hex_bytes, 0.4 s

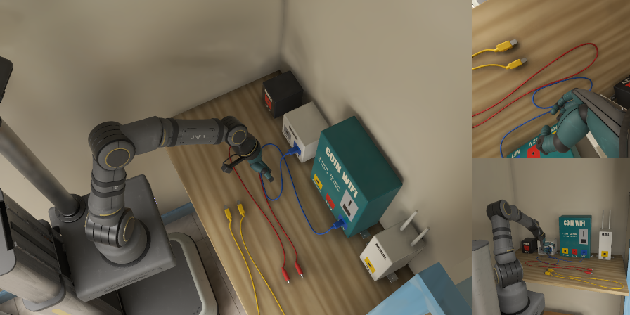R 52 1314 559, 65 46 -60, -7 83 55, 14, tips 14 20 90, 15 56 91, 5 37 62. Base. Camera 2254, -3 90 43, 100 4 0

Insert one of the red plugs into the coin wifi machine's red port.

90369D9ED7ACB5EBB3F9380686C7E380A7CD7E77FE8017F3800800800
